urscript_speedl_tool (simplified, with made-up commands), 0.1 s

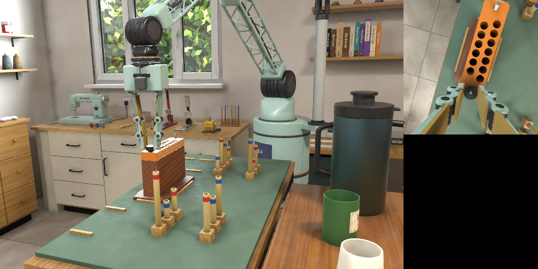R -171 247 1095, 0 100 1, 98 0 -20, 28. Base. Camera 453, -1 20 98, 100 3 0

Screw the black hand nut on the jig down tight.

speedl(in_tool([0.000, 0.000, 0.000, -0.03, -0.03, 0.00]), a=5)
rq_move(197)
set_base([0.000, 0.000, 0.00])
